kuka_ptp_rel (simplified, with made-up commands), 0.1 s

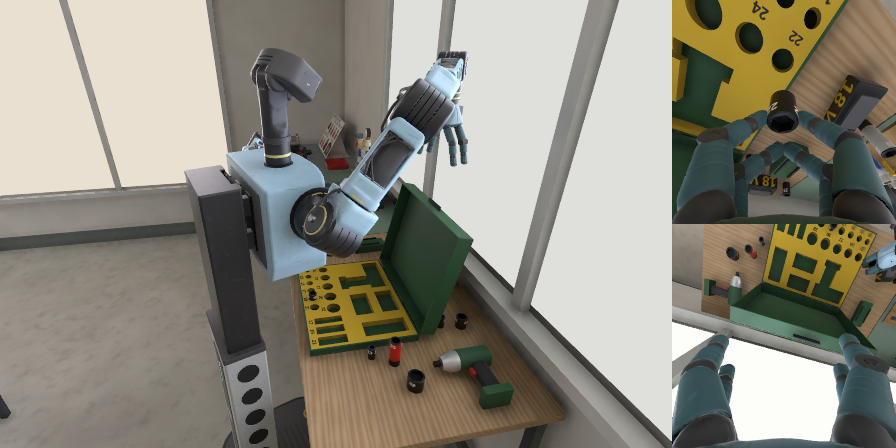R joints 143 8 -127 62 -34 98 130, 491 -74 533, 0 0 -100, 0 100 0, 112, tips 19 -66 131, 19 66 131, -19 66 131, -19 -66 131. L joints 87 76 -122 136 50 -68 -6, 343 278 120, 20 9 -98, -23 97 4, 26, tips 18 19 131, 19 -22 131, -19 -6 126, -19 6 126. Torso joints 776. Base. Camera -221 -790 812, 42 79 -45, 88 -48 -1

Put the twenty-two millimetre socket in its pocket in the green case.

L: PTP_REL {A1 -2.23, A2 -0.71, A3 -0.16, A4 1.15, A5 -3.48, A6 -2.05, A7 8.60}
L: GRIP(11.1)
